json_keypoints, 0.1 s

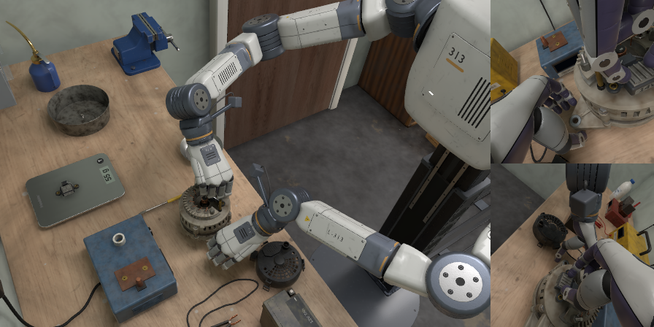R 554 -198 147, 0 0 -100, 1 100 0, 5, tips 15 32 123, 16 61 124, 7 44 68, -10 41 60, -22 40 54. L 578 -115 52, 0 -28 -96, -100 1 0, 44, tips 15 -17 124, 21 -76 125, 4 -76 125, -12 -76 122, -28 -79 109. Base. Camera 833 280 914, -38 -52 -77, -85 53 6
{"right": {"points": [554.2, -198.4, 266.7, 554.2, -210.8, 146.7, 554.6, -185.5, 146.8], "thumb": [15.1, 32.2, 123.3], "index": [15.6, 61.1, 124.2], "middle": [6.8, 43.6, 67.5], "ring": [-9.6, 41.0, 60.0], "little": [-21.7, 40.1, 54.0]}, "left": {"points": [578.7, -81.4, 167.3, 546.2, -114.5, 52.1, 610.2, -115.3, 52.1], "thumb": [15.1, -17.4, 124.3], "index": [20.7, -76.5, 125.1], "middle": [4.2, -76.1, 125.0], "ring": [-12.4, -76.5, 122.0], "little": [-27.7, -78.8, 109.2]}, "base": [0.0, 0.0, 0.000]}

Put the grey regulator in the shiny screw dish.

{"right": {"points": [554.6, -198.9, 264.1, 554.4, -208.9, 144.1, 554.7, -188.9, 144.1], "thumb": [16.1, 40.2, 121.3], "index": [16.7, 54.2, 122.2], "middle": [6.8, 44.6, 66.3], "ring": [-10.6, 41.8, 58.6], "little": [-21.5, 40.3, 53.6]}, "left": {"points": [579.2, -81.7, 167.1, 546.8, -114.7, 51.9, 610.6, -115.6, 51.9], "thumb": [15.1, -16.9, 124.3], "middle": [4.1, -76.8, 125.5], "ring": [-12.4, -76.6, 122.0], "little": [-27.6, -79.2, 109.1]}, "base": [-0.1, 0.0, 0.000]}
